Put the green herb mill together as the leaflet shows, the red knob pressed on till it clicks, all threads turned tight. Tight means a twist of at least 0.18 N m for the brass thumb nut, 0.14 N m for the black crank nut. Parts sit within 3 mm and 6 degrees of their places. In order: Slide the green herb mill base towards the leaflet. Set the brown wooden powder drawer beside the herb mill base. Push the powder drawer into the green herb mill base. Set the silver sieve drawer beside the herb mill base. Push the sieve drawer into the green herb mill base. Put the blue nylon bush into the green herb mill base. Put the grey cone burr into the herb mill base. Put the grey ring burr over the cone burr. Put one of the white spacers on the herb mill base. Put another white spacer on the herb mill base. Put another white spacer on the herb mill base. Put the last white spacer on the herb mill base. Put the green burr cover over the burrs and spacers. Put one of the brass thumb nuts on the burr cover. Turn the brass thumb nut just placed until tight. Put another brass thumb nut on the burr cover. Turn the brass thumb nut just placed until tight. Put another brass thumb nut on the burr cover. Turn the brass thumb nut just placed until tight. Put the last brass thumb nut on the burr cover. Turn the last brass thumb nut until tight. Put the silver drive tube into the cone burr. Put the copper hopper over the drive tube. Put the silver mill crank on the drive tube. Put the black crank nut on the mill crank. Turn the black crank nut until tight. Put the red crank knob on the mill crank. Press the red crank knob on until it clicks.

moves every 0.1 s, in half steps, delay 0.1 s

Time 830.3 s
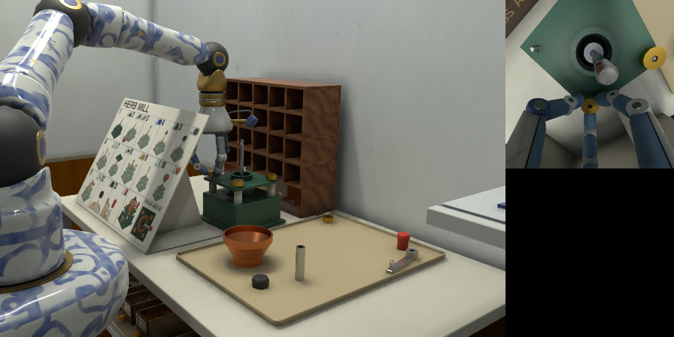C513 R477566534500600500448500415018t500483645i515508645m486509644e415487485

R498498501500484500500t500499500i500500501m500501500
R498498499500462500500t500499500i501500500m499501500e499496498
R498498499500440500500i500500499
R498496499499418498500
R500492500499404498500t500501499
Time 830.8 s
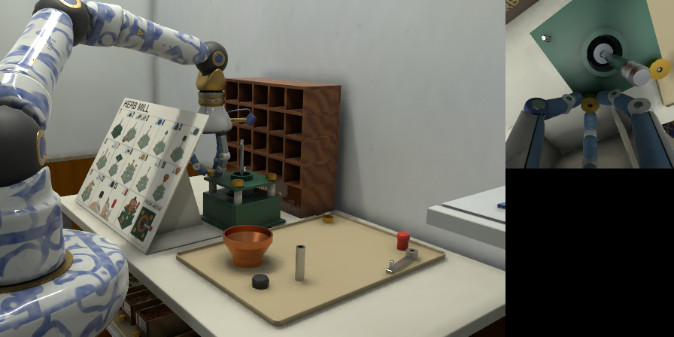C513 R477566534500600500470500405023t500480645i518510646m484510645e415486484

R500490500497398497500
R500490500497396497500t500501499i498497499
R500494500496396499500e510482486
R500498500496396501500i499499500
R502500501498396501500t500498502i501502501m498501501
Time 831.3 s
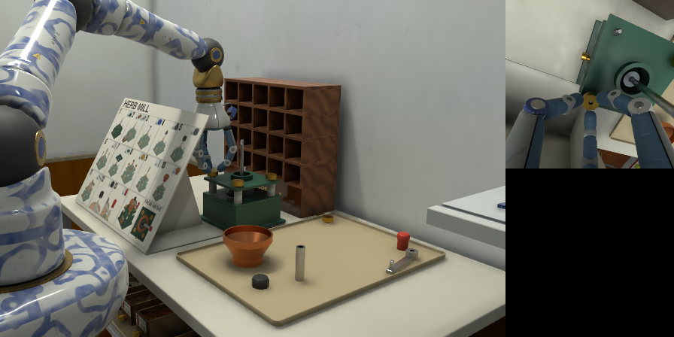C513 R477564534503600499556498417021t500482644i517508645m484510645e418480480

R502500499498398501500t500497502i502502501
R501502498497396503500i502502501m497501501
R500506500497396505500t500498501e523492492
R502508501498396506500i501501501
R500510500498404506500t500498500
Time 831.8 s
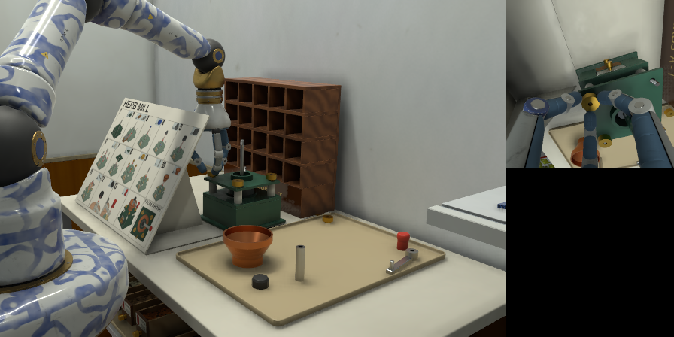C513 R477565534502600500600498496026t500479646i519510646m482511646e423476477

R500506500501440504500i501501500m499500501
R500502500501476502500
R500500500500496500500
hold
R500498500t500502500i498499500m503499500
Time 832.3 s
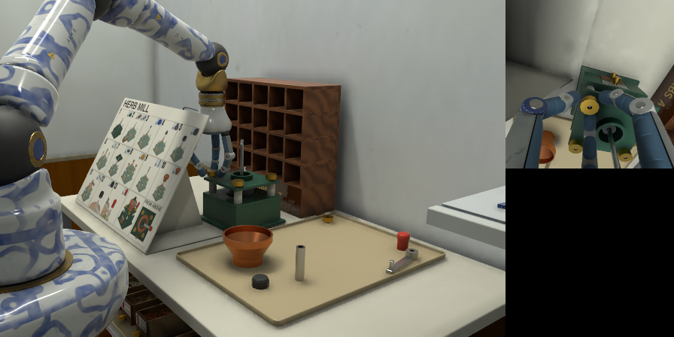C513 R477566534500600500591500541029t500477646i520511646m480511647e427475476

R501498498500506500500t500504500i496498500m505497500
R501498498500516500500t500504500
R500500500500540500500t500502500i499499500m501499499
R498500499500566500500t500504498i494497497m507495496
R500500500500592500500t500509495i488494493m513491492
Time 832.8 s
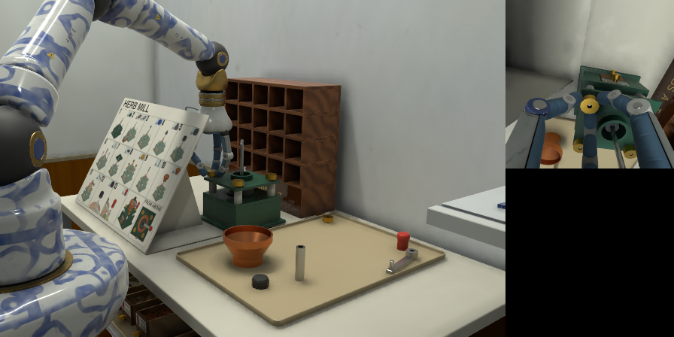C513 R477566534500600500596500528024t500480647i517510647m483511647e427476476

R500500500501610498500t500513493i482490489m519489489e473516516
R500498500501622498500t500513493i481490489m520488488
R498498499501624498500t500515493i480490488m521487487
R499498502501622498500t500514493i479490488m520486487
R499498502501622498500e475522516
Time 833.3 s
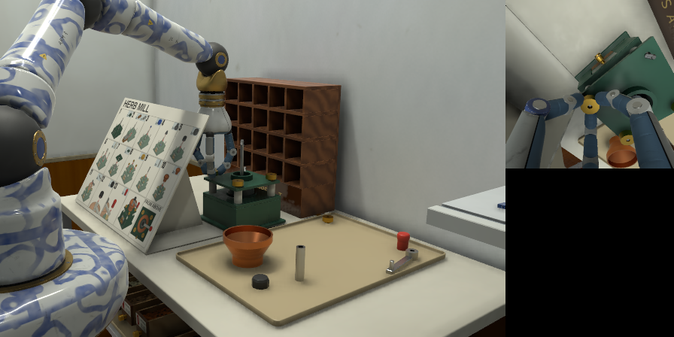C513 R477566534500600500577500437019t500483645i516508645m486510646e421480480

R500498500501622498500
R500498500501622498500
R500496500502622499500
R500496500502616499500e481526516
R500498500500574500500
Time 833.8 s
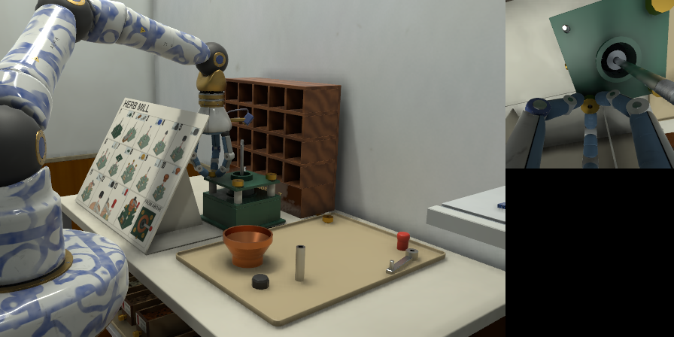C513 R477566534500600500479500402019t500483645i516508645m486510646e416485484

hold
R500498500500504500500i478491487m518486487
hold
Rt500509496i485495493m512490493
R500496500500494500500t500503499i495498498m504497498
